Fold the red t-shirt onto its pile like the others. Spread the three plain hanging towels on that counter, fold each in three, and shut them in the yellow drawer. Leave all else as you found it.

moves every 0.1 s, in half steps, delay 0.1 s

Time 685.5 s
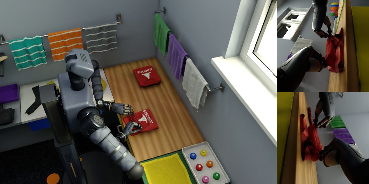C546 R497885530583548528500450586000t516539624i522551626m503547625r488547622l472549609e492840430 L482885565583549527448550569000t517459625i522444627m503447626r488453622l473452609e412842642

R494512498509500473500e491522516 L494510498509500473500
R496512499508500477500 L494512498508500477500
R497510497506500481500 L496510499506500481500
R496508499505500485500 L496508499505500485500
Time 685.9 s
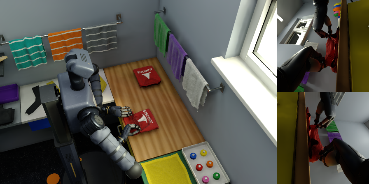C546 R496886530591528531489445583000t516539624i522551626m503547625r488547622l472549609e490845434 L481886565591529530459555573000t517459625i522444627m503447626r488453622l473452609e411847638

R498504499503500491500 L498504499505500491500
L500502500
hold
hold
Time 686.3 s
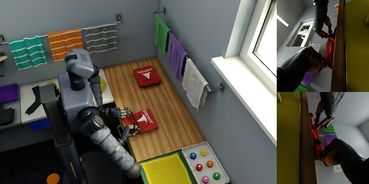C546 R495887530593521531485444581000t516539624i522551626m503547625r488547622l472549609e489847435 L481887564593521530463556575000t517458625i522444627m503447626r488453622l473452609e412849637

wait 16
R496500499t505538479 L498500499
R494500498t503530485i498482492m502494496r499504500l499503500 L494498498t503468482i497522490m502507495r499496500l499496501
R492500497t501509496i499499498m501507499r499513501l498513501 L492498497t500491495i499505497m501496499r499485501l497487501
R493498496t500489500i500514500m501519500r500518501l499520501 L494498500t498514499i498489499m501488499r500482501l499483501
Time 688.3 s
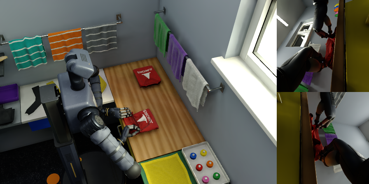C546 R495887530593521531485444581000t515539624i521552626m503547625r487548622l472550609e489848435 L480887564593521530463556575000t517458625i523444627m503446626r488452622l473451609e411849637

R493498496t500484501i501517499m501516500r500519501l501515500 L494498500t497518500i498488498m500486500r500482500l501483500
R493498496t500481501i501517499m501516500r501510499 L492498499t498520500i498487498m500487500r500490499l501490499
R491498495t500492501i500507500m500507501r500505499l501505499 L490498499t499509500i499494499m500494500l501494499
R489498494i500501500r500501499 L489498501t500502500i500499500m500499500
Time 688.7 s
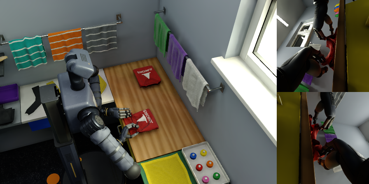C546 R493887529593521531485444581027t515526624i521568625m504567625r487569623l472568610e488848434 L479887564593521530463555575027t515474624i521432625m504432625r487431622l472431610e410849637

R491496491t500501500 L489498503
R492496487t500501500m500499500 L486498504
R491498484 L485496508
R489496482 L484496509
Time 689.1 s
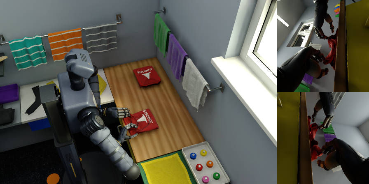C546 R491886527593521531485444581031t515524624i521570625m504570626r487570622l472572609e487847432 L476886565593521531463555575031t515476624i521431625m504430625r487430622l472428609e409848638

R490496480 L484496511
R492496480 L484496511
R496498488 L489498507
hold
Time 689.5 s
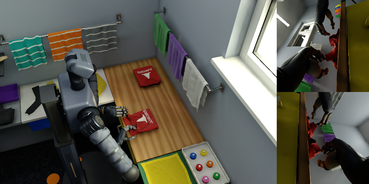C546 R489885522593521531485444581031t515524624i521570625m504569626r487570622l472572609e486846429 L472885567593521530463556575031t515476624i521431625m504430625r487430622l472428609e406846640

R500500500
hold
hold
hold
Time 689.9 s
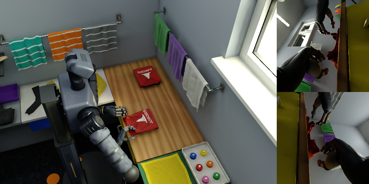C546 R489885522593521531485444581031t515524624i521570625m504569626r487570622l472572609e486846429 L472885567593521530463556575030t515476624i521431625m504430625r487430622l472428609e406846640

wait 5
R501494498499502504500t500498500i500502500m500503500r500503500l501502500 L499494502497500503500t500503500i500497500m500497500r501497500l500496500
R501488496500502506500t500495500i500505500m500505500r500505500l501505500e508490496 L498488506496500507500t500505500i500495500m500495500r501495500l500495500
R503486497501500509500 L500486506497500508500r500496500
R503486497501500511500 L502486507497500509500
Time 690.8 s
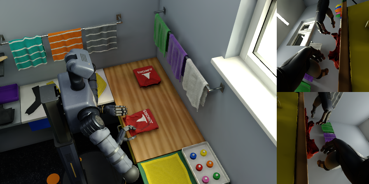C546 R489884521592523530487444582035t515522624i521572625m504572626r487573622l473574609e486845428 L472884568592524530461556573036t515479624i521428625m504428625r488427622l472425609e405845641

R505486497498502512500t500499500 L504486508496498511500
R507484498498502512500 L504484508496500511500
R507484498499502515500 L506484508496500511500
R509484499499502515500 L506484508496500511500e503478516
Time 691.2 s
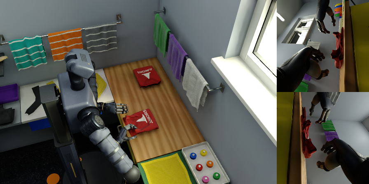C546 R490881521590531530493443582040t515519624i521574625m504574626r487575622l473577609e487842426 L472881570590532530457554572040t515481624i521426625m504426625r487425622l472424609e404841644

R511484499499502515500 L508484509496500513500
R512486502501502517500 L510486508495500515500
R512490502500504519500 L513488506494500517500
R513492504499506521500 L513492504492500518500
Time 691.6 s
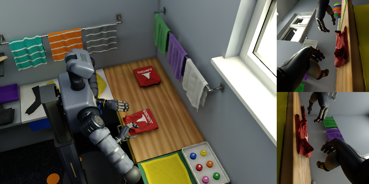C546 R492878521586542528501443582040t515519624i521574625m504574626r487575622l473577609e488838423 L474878571586542529451552570040t515481624i521426625m504425625r487425622l472424609e404836647

R518492508501510523500 L519494506491498520500
R521494511501512528500 L525494508492498525500
R527494513503514530500e519492513 L531492508490498528500
R533494515503514530500 L537492508489498528500
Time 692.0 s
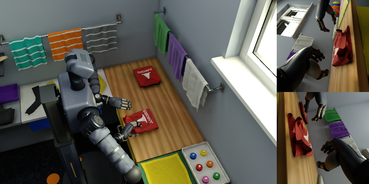C546 R496877522579558522517445581040t515519624i521575625m504574626r487575622l473577609e490837423 L478877573577558526442547566040t515481624i521426625m504425625r487425622l472424609e405832649

R538494519501514530500 L542494508489498528500
R539494522500516532500 L544496508490498528500
R543494523502516532500 L546496509490500528500e542466508
R545494523502514532500 L547496510489500528500e547460505
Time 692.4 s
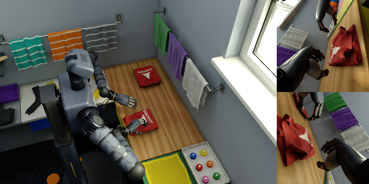C546 R503877526565575515539451578040t515519624i521575625m504574626r487575622l473577609e495835427 L486877574563575522432539562040t515481624i521426625m504425625r487425622l472424609e411827651

R546496522502514532500 L548496508488498530500e545462504
R544496521503516530500 L548496508488498530500e546462501
R541496522501516530500 L546496507489498528500
R539496522500514532500 L544498506490498528500
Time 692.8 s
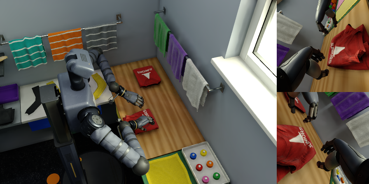C546 R513876531546588510559461571040t515519624i521575625m504574626r487575622l473577609e500831432 L497876576544588516424528559040t515481624i521426625m504425625r487425622l472424609e421818652

R535498520501514530500 L540498505490498528500
R532500517501514528500e520480522 L537498504489498526500
R528500516500512525500 L530500504490498522500
R522500516499510521500 L525502502494498519500
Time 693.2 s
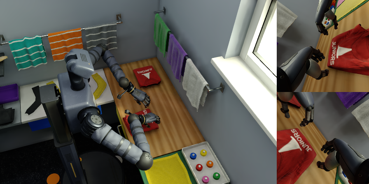C546 R520876535526596506574476564040t515519624i521575625m504574626r487575622l473577609e505827437 L505876577525596509419516556040t515481624i521426625m504425625r487425622l472424609e431810651

R518504515499510515500 L521504501495498515500
R517508512498508512500 L521506501494498511500
R515510511497508509500 L519510500497498509500
R513512513497508509500 L517512499497498509500
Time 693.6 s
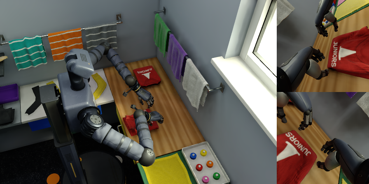C546 R524877539513599504580487558040t515519624i521575625m504574626r487575622l473577609e507825442 L510877577513599505416509554040t515481624i521426625m504425625r487425622l472424609e438805649

R511512512497506509500 L515514499497498509500
R511512510497506508500 L515514501497498509500
R509512509499506508500 L513512500497498508500
R506514506499506508500 L511512499497498508500
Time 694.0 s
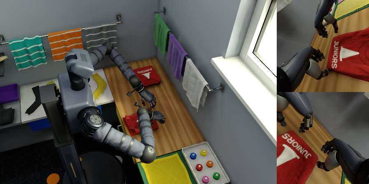C546 R527880541506600501584494554040t515519624i521575625m504574626r487575622l473577609e509826446 L513880577506600502415504553040t515481624i521426625m504425625r487425622l472424609e442804647

R506512506498504506500 L509512497497500508500
R506510506498504506500 L509508499498500506500
L504504499
R499502502
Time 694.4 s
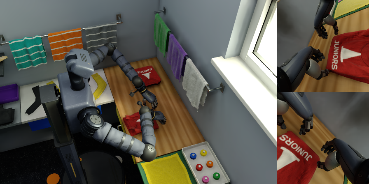C546 R528883543500600500586500551040t515519624i521575625m504574626r487575622l473577609e509827449 L516883577500600501415500552040t515481624i521426625m504425625r487425622l472424609e445804645

hold
hold
R499504502499496504500 L502504501501494503500
R499508504496492507500 L504510499502490507500e513498492
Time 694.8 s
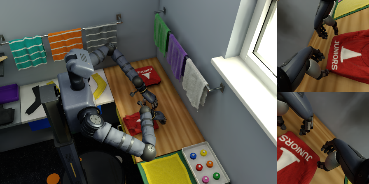C546 R528883543500600500586500550040t515519624i521575625m504574626r487575622l473577609e509827449 L516883576500600501415500552040t515481624i521426625m504425625r487425622l472424609e446804645

R501512504492490510500 L507514498505488510500
R501516504492488512500 L507516498506486513500
R501520504494488511500e505492510 L505520497504486512500
R499522502495492509500e504496508 L503524497506486508500
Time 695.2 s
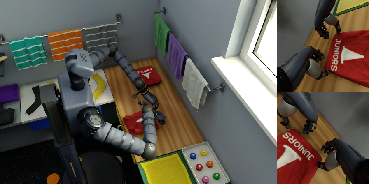C546 R528886544493600495582509557040t515519624i521575625m504574626r487575622l473577609e510827451 L516886576493600503411492544040t515481624i521426625m504425625r487425622l472424609e450804642

R499524502496494505500e501502509 L501526498504488506500
R499524502497494503500 L501524498501492504500
R499524502 L500522500501494504500
R500520500499498502500 L500520500501494503500
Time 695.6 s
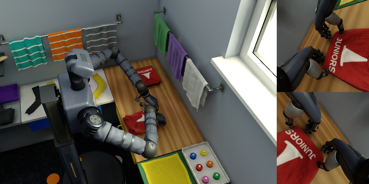C546 R527891544489599491578515561040t515519624i521575625m504574626r487575622l473577609e511826453 L517891576487599505408486536040t515481624i521426625m504425625r487425622l472424609e453807639

R500510500
R500502500
L500500500
hold
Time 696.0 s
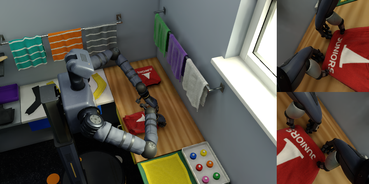C546 R527894544488599491577516562040t515519624i521575625m504574626r487575622l473577609e510828454 L517894576486599505407485533040t515481624i521426625m504425625r487425622l472424609e453809638

hold
Rt500502500i500499500m500497500r500498500l500499500 Lt500498500i500501500m500501500r500502500l500501500
Rt500506500i500495500m500494500r500495500l500496500 Lt500495500i500504500m500505500r500506500l500504500
R500502500r500495500
Rt500505500i500495500m500494500r500495500l500496500 Lt500496500i500504500m500505500r500506500l500504500
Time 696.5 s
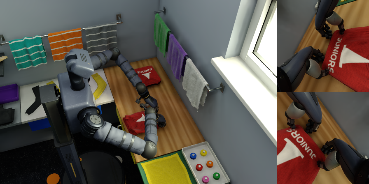C546 R527894544488599491577515561034t515522624i521572625m504570626r487571622l473574609e510828454 L517894576486599505407485533035t515478624i521428625m504429625r487429622l472426609e453809638

Rt500505500i500495500m500494500r500495500l500496500 Lt500496500i500504500m500505500r500506500l500505500
Rt500505500i500495500m500494500r500495500l500496500 Li500504500m500505500r500506500l500505500
Rt500505500i500495500m500494500r500494500l500495500 Lt500496500i500504500m500505500r500506500l500505500
Rt500505500i500495500m500494500r500494500l500495500 Lt500496500i500504500m500505500r500506500l500505500
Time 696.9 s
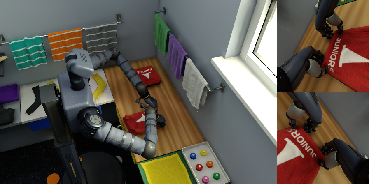C546 R527894544488599491577515561022t515527625i521566625m504563626r487565622l473569609e510828454 L517894576486599505407485533026t515474624i521433625m504435625r487437622l472432609e453809638

Rt500506500i500495500m500494500r500494500l500495500 Lt500496500i500505500m500505500r500506500l500506500
Rt500506499i500495500m500496499r500494500l500495500 Lt500496500i500505500m500505500l500506500
Rt500507499i500495500l500495500 Lt500495500i500505500m500505500l500505500
Rt500507500i500495500l500495500 Lt500495500i500505500
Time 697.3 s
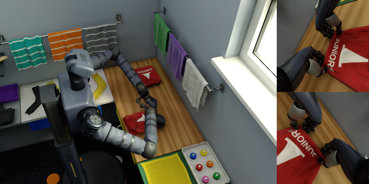C546 R527894544488599491577515561012t515531625i521560626m504557626r487557622l473563609e510828454 L517894576486599505407485533016t515470624i521437626m504441625r487443622l472439609e453809638

Rt500506500 Lt500495500i500506500
Rt501512496i499493498m500495499r500494500l500492500 Lt500495500
Rt502526489i499485494m501490497r500493500l500492500 Lt501490497i500506498m500503499r500505500l500505500
Rt502525489i499485494 Lt503476490i499514494m500508497r500506500l500506500
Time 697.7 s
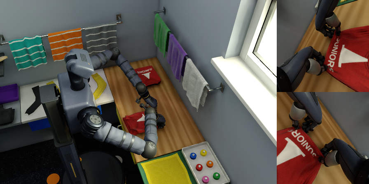C546 R527894544488599491577515561005t515536624i521557626m504556625r487553622l472555610e510828454 L517894576486599505407485533007t515465625i521442626m504444625r487444622l472441609e453809638

Rt501518493i499489496m501493497 Lt504470486i499517493m500510496l501505500
Rt501514495i499492497m500494497 L500502500t503478490i499513494m500506497
Rt501510497i500494498m500495498 Lt503483493i498513495m500502499
Rt500508498i500495499m500496499r500499500l500499500 Lt502489495i498512495m500501500r500502500l500502500
